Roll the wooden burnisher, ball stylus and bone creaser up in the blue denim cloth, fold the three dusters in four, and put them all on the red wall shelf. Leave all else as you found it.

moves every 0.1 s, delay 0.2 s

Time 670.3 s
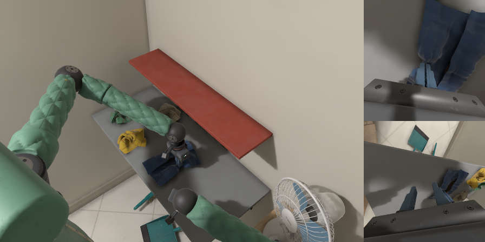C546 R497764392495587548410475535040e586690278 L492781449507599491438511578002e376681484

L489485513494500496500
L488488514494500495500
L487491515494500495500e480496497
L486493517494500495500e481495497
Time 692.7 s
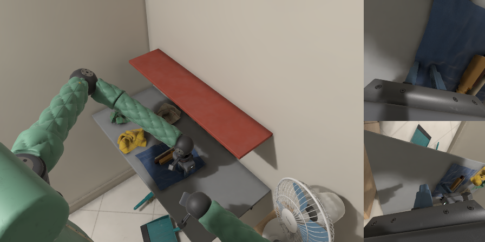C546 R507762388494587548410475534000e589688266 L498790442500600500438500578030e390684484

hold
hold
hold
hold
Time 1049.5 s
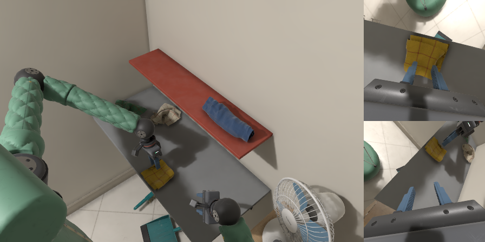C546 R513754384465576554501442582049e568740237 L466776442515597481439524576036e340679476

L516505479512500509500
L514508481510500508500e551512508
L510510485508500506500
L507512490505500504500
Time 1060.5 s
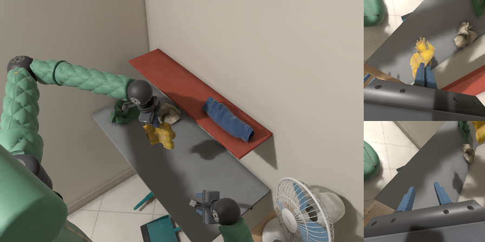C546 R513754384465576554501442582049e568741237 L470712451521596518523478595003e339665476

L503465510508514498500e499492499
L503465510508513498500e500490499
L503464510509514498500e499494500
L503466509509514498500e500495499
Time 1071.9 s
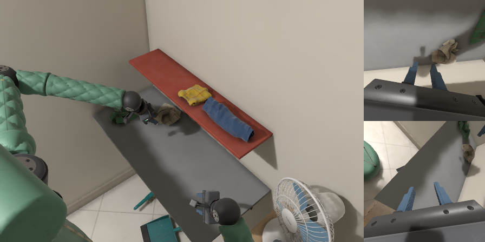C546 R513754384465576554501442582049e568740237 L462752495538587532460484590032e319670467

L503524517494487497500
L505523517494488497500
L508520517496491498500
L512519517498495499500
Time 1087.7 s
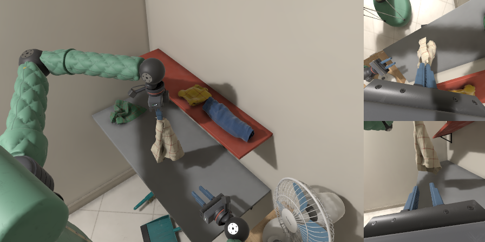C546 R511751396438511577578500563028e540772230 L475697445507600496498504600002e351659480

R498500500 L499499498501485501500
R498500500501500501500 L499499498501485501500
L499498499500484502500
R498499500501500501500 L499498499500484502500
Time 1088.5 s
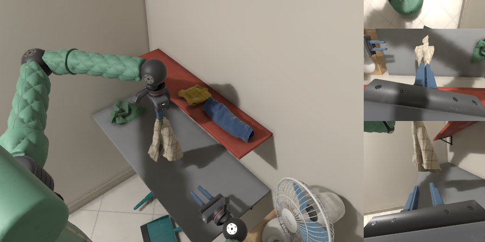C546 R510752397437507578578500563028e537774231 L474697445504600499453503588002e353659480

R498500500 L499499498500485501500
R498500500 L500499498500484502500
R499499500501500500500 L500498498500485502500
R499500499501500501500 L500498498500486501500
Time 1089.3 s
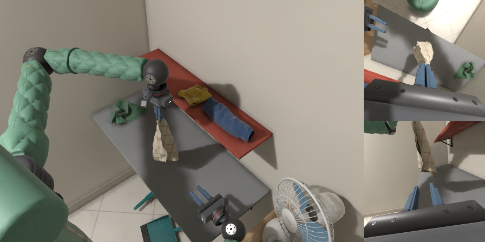C546 R509753398437504578578500563028e534776232 L474697445500600499421501562002e355658481

hold
hold
hold
hold
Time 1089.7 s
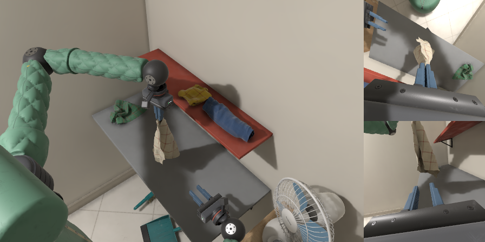C546 R508753399437503578578500563028e534776232 L474697445500600500419500559002e355658481

hold
hold
hold
hold
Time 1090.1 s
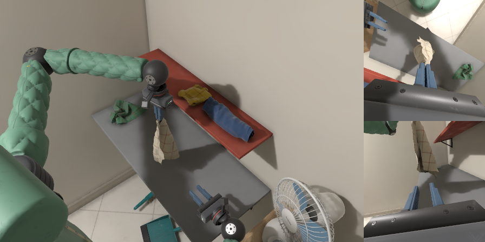C546 R509753399437503578578500563028e534776232 L474697445500600500420500559002e355658481

hold
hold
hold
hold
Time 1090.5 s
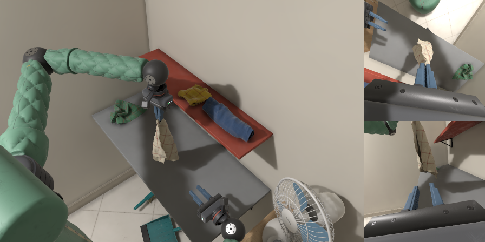C546 R509753399437503578578500563028e534776232 L474697445500600500420500559002e355658481

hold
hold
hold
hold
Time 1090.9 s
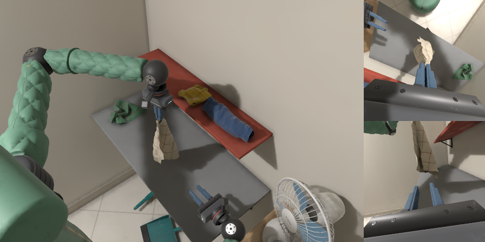C546 R509753399437503578578500563028e534776232 L474697445500600500420500559002e355658481

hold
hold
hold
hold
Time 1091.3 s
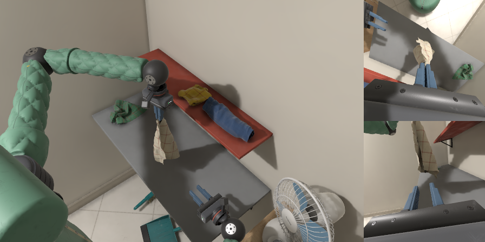C546 R509753399437503578578500563028e534776232 L474697445500600500420500559002e355658481

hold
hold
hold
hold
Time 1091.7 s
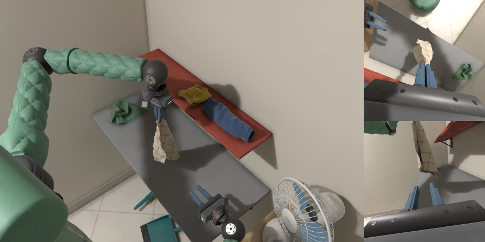C546 R509753399437503578578500563028e534776232 L474697445500600500420500559002e355658481

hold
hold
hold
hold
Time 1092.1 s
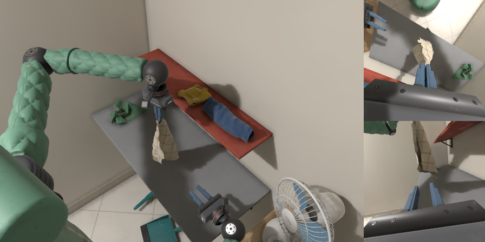C546 R509753399437503578578500563028e534776232 L474697445500600500420500559002e355658481

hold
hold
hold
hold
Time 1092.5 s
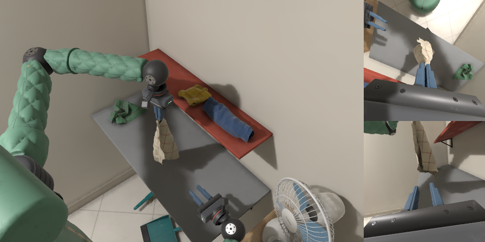C546 R509753399437503578578500563028e534776232 L474697445500600500420500559002e355658481

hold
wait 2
R498499500
R495498503
R489497508
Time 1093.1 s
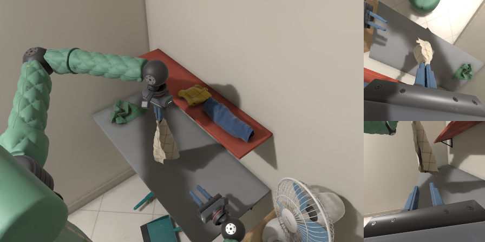C546 R509753399437503578578500563028e534776232 L474697445500600500420500559002e355658481

R484497513499500499500
R480496517
R480496518499500499500
R478496519499500499500
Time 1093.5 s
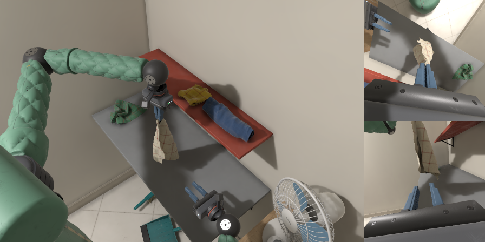C546 R504752403437504578578500563028e534777236 L474697445500600500420500559002e355658481

R479496518499500499500
R479496517499500499500
R481496516
R483496515
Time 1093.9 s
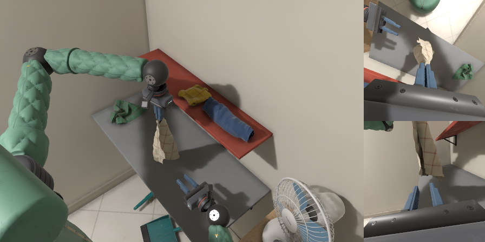C546 R495751411437506578578500563028e534777245 L474697445500600500420500559002e355658481

R484497513
R486498512
R487498512
R487497511
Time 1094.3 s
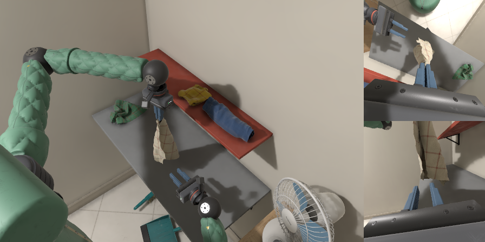C546 R488751418437507578578500563028e534778252 L474697445500600500420500559002e355658481

R489497509
R493497505
R495498503
hold
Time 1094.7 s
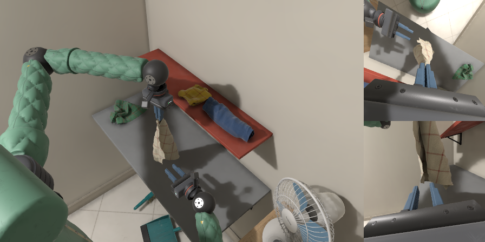C546 R483750423437507578578500563028e533778258 L474697445500600500420500559002e355658481

hold
hold
R499499499
R498499500
R495499503
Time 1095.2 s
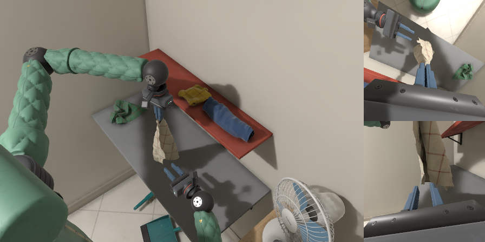C546 R482750423437507578578500563028e532778259 L474697445500600500420500559002e355658481

R492498505
R490498507
R490499508
R491499508
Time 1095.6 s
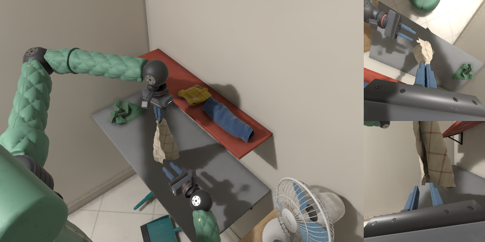C546 R480750425437507578578500563028e532779261 L474697445500600500420500559002e355658481

R492499507
R492498507
R492498507
R493498507
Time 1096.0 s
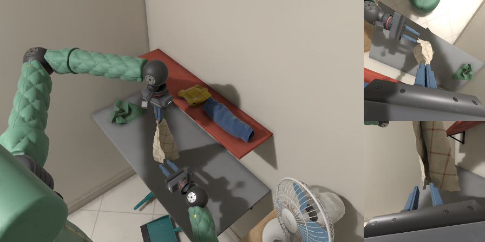C546 R476750429437507578578500563028e530779265 L474697445500600500420500559002e355658481

R495498506
R496498504
R497499502
hold
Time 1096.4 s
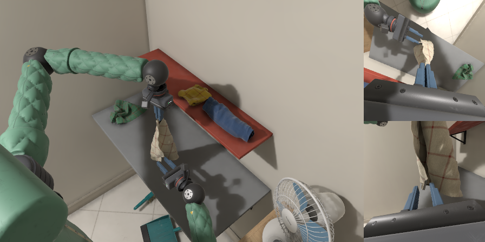C546 R474750432437507578578500563028e529780269 L474697445500600500420500559002e355658481

hold
R500498498499500500490
hold
hold
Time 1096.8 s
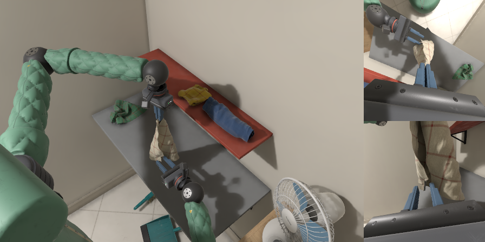C546 R473750433437507578578500563028e528780270 L474697445500600500420500559002e355658481

hold
hold
hold
hold
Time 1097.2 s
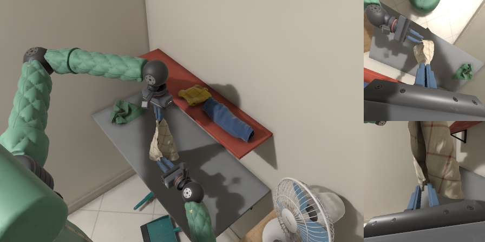C546 R473750433437508578578501563018e529779270 L474697445500600500420500559002e355658481

hold
R499498499501500500492
hold
hold
R500498498
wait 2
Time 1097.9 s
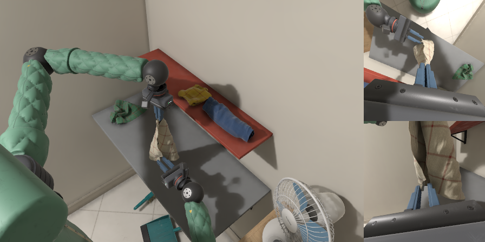C546 R473750433437507578578500563018e529780270 L474697445500600500420500559002e355658481

R500499499500500500497
hold
R499498499500500499506
hold
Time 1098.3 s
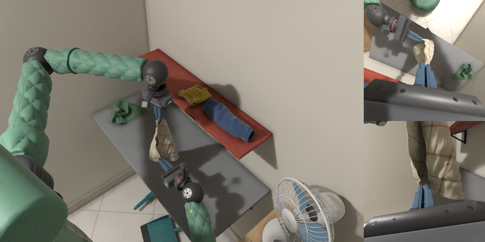C546 R473750433437507578578500563003e529780270 L474697445500600500420500559002e355658481

R500498498500500500500
hold
hold
R499498499500500500495
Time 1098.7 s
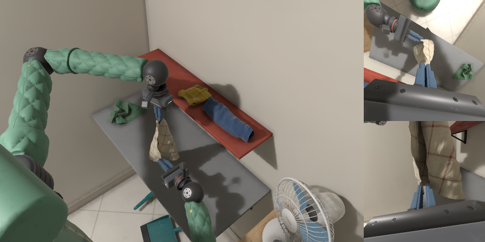C546 R473750433437507578578500563009e529779270 L474697445500600500420500559002e355658481

hold
hold
hold
hold
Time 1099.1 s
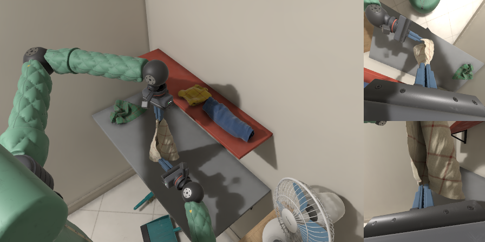C546 R473750433437507578578500563002e529779270 L474697445500600500420500559002e355658481

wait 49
R501499497
R502499496
R504498493
R505498491
R507498489
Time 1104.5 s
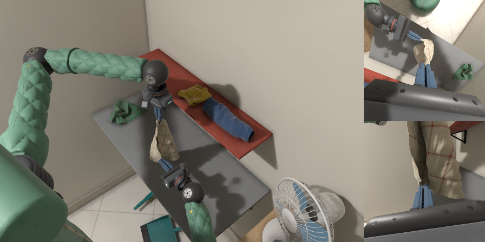C546 R473750432437507578578500563002e529779270 L474697445500600500420500559002e355658481

R508499487501500500510
R508498486
R506498486500500500524
R506498487
